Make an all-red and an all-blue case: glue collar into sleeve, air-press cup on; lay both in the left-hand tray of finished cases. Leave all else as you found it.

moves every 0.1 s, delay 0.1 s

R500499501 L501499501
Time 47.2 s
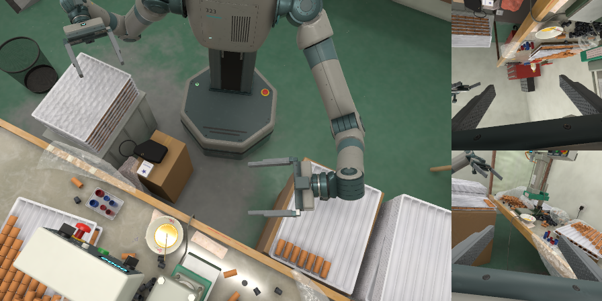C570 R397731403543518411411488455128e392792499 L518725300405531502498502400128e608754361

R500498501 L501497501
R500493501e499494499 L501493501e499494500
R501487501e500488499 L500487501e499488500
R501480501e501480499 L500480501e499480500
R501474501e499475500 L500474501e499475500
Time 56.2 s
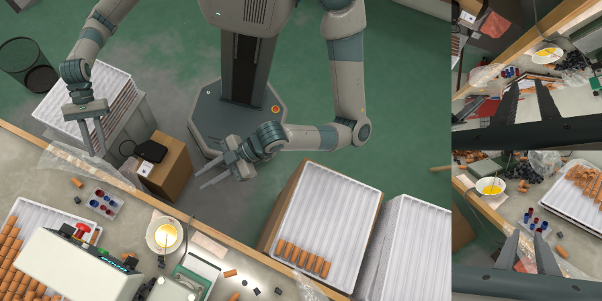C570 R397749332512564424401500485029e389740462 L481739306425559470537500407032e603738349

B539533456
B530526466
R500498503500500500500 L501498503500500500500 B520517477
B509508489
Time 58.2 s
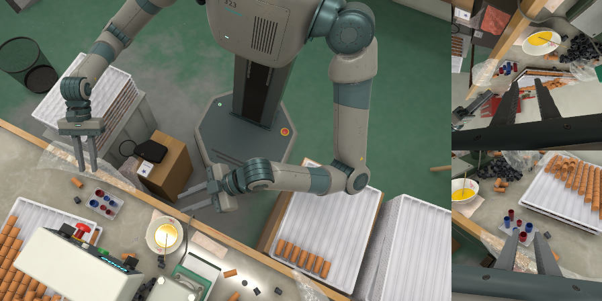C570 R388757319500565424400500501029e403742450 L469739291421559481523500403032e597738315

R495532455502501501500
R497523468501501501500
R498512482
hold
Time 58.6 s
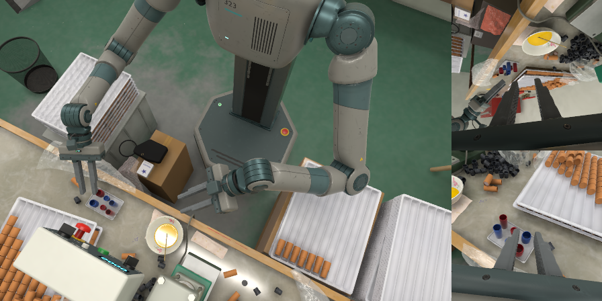C570 R386768304499567426400500502029e406746435 L469739291421559482523500403032e597738315

hold
hold
R501502499
R501507496
R500514492
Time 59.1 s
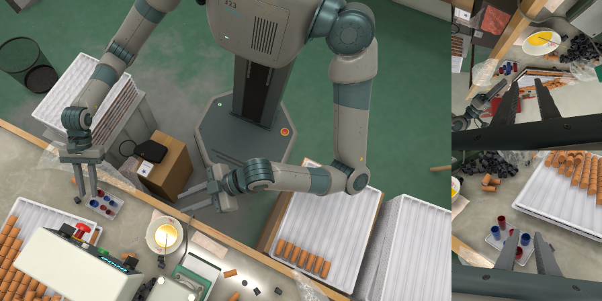C570 R386769303498567426400500502029e406746433 L469739291421559482523500403032e597738315

R500520489
R500522488
R500521490
R500515493
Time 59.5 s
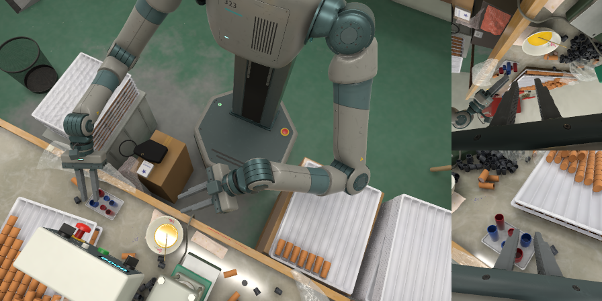C570 R386775300499567426400500502029e408747430 L469739291421559482523500403032e597738315

R500510496
hold
hold
R501500501
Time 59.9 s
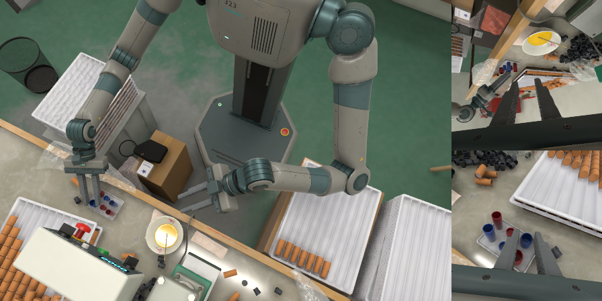C570 R386780297498567426400500502029e409748429 L469739291421559482523500403032e597738315

hold
hold
R501499501500500500491
hold
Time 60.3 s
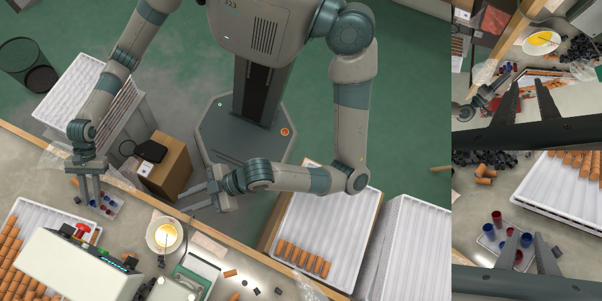C570 R386780297498567426400500502027e409748429 L469739291421559482523500403032e597738315

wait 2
R500494501500500500493
R500487500500500500504
R501477500
R503467500
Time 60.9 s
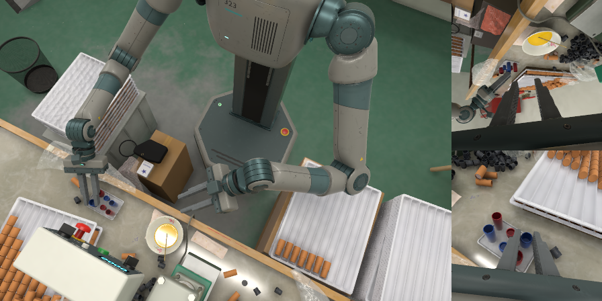C570 R386778297498567426400500502024e409748429 L469739291421559482523500403032e597738315

R513465497500497500500e495496491
R529472493500493500500
R547483488500488500500
R561492485500485500500
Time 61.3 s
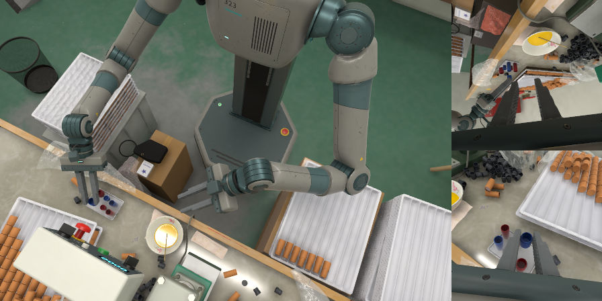C570 R393768296503567426400500496024e408747426 L469739291421559482523500403032e597738315

R566497484500484500500
R567500484500484500500
R556509487500486500500
R539521492500490499500
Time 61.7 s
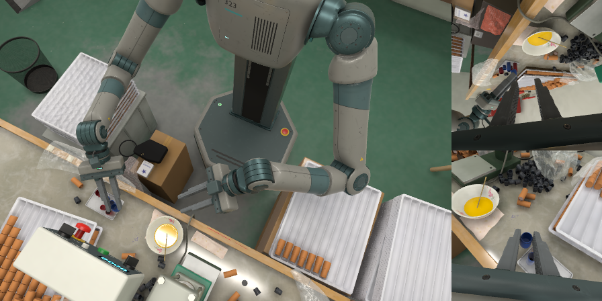C570 R412767291514567427402499480024e410748421 L469739291421559482523500403032e597738315

R522530496500494499500
R510533499
R503528500
R501519501
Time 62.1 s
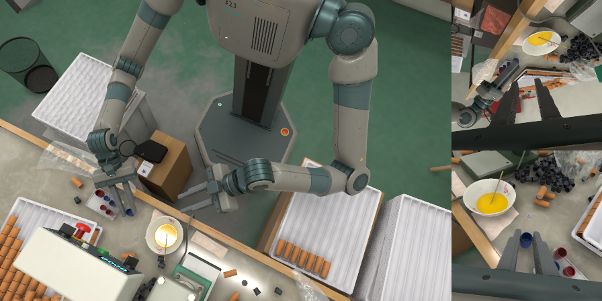C570 R420777289520567429404500473024e413750420 L469739291421559482523500403032e597738315

R500510501
hold
hold
hold
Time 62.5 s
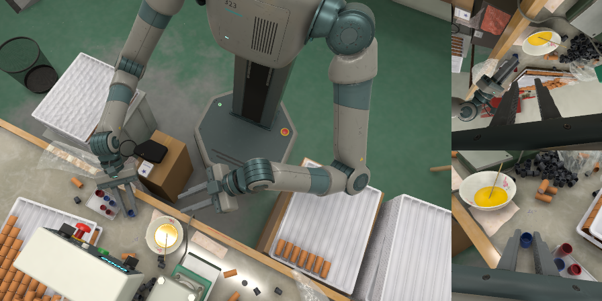C570 R420781289520567429404500473024e414751421 L469739291421559482523500403032e597738315

R501499501500500500510
R501499501500500500505
L499500501
R500495501e503501498 L494504501
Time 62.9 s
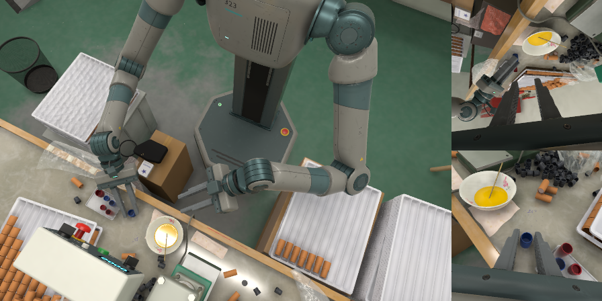C570 R420781289520567429404500473029e414751421 L469739291421559482523500403032e597738315

R500490503 L486510502500500499500
R499480505 L472521502500501498500
R496472509500499500500 L459530502500501497500
R489469514499495500500 L449537502501501497500
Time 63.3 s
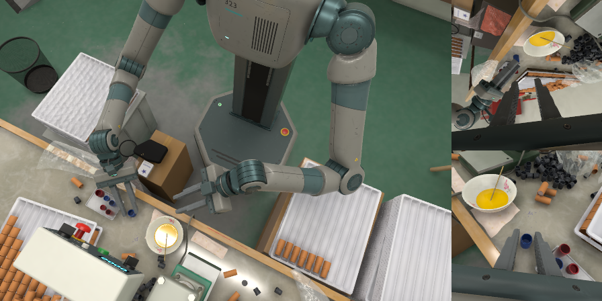C570 R420777290520567429404500473029e415751421 L463743291422560482522500402032e593740315

R480472518500489500495 L444540503501501496500
R468482523500481500500 L443542503501501496500
R458490526500474500500e454464504 L443542503500501496500
R451497528500470500500e458463497 L444542502500501496500
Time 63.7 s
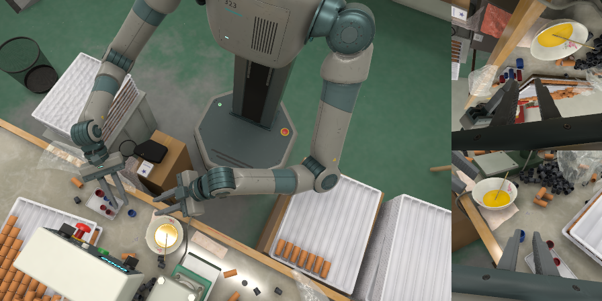C570 R413769296529567432408500460024e405745424 L444757291424563484521500402032e576743317

R451498527499469500500e465466487 L448539502500501496500
R460497522499474500500e475473482 L458531502
R472497517499481500500 L471522502500501498500
R486497510 L485511501
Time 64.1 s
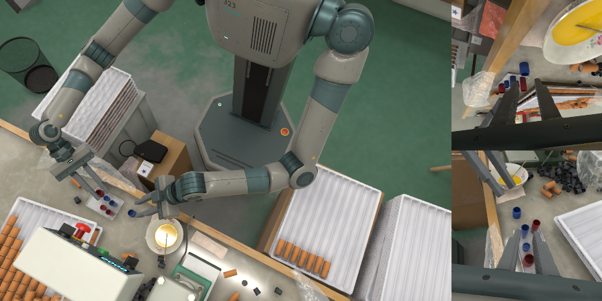C570 R397769304550567445426500433024e392733422 L427770291427567486519500402032e559743320

R494498505500495500500 L494504501500500500500
L499500501
hold
hold
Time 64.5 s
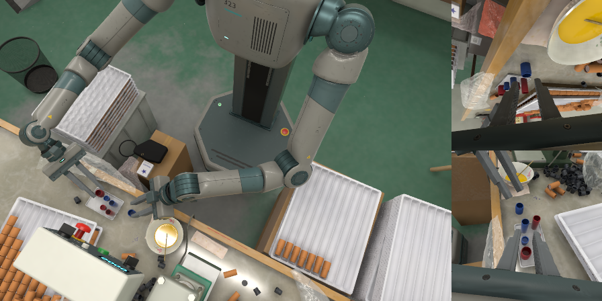C570 R394769306554566448431500428024e390730419 L424772292427567486519500402032e555743321

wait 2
R503502499 L500502500
R505507498 L498507499
R508515495 L494514499
R509520493 L491520498
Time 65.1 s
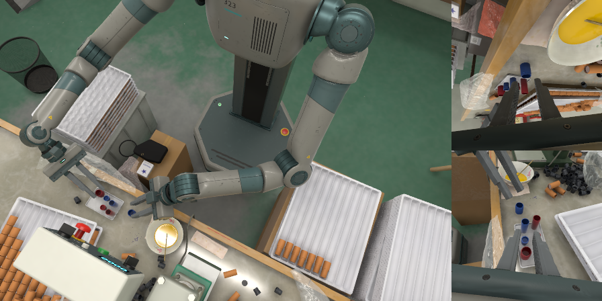C570 R394770305554567448431500428024e391731419 L424773291427567486519500402032e555743321

R510522492 L490522498
R509521492 L491521498
R506516495 L494516499
R505510497 L498510500
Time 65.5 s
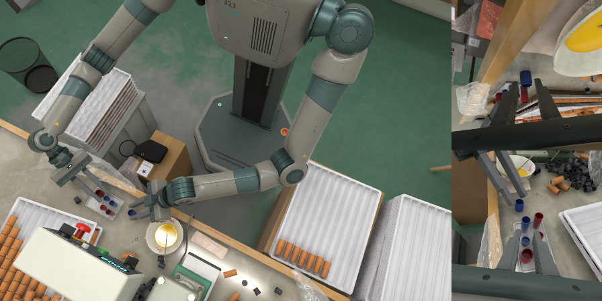C570 R397777303554567448431500428024e393733416 L420780291427567486519500402032e552743323

L500504500
R502501500
hold
hold
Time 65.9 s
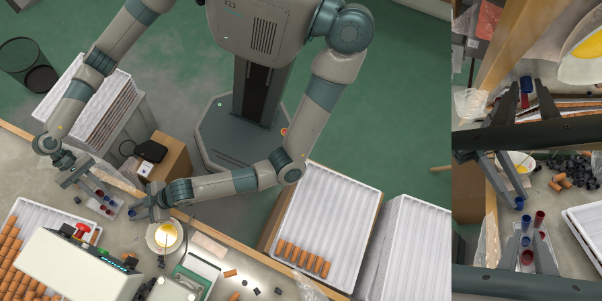C570 R398780302554567448431500428024e394734416 L420783290427567486519500402032e551743324

R501499501500500500476 L501499501500500500488
hold
hold
hold
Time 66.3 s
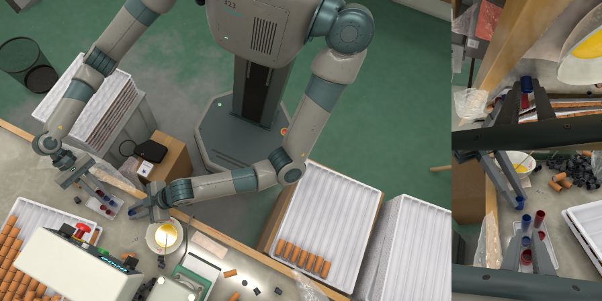C570 R398780302554567448431500428018e395734416 L420783290427567486519500402023e551743324

R501496500 L501496500
R501491500 L501491500500500500495
R501482500 L502481500501500500500
R501473501 L505470501503499501500
R501469501 L514462502512496502500
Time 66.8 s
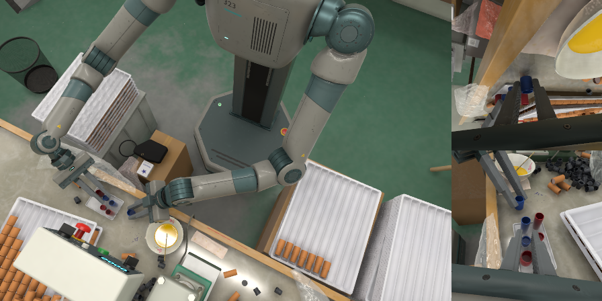C570 R398776302554567448431500428018e393733416 L420778290427567486519501402023e551743322

R502470501 L526458503524491504500
R502478500 L540457504537486507500
R502486499 L551456506548482509500
R508492496500502500500 L558456506554480510500
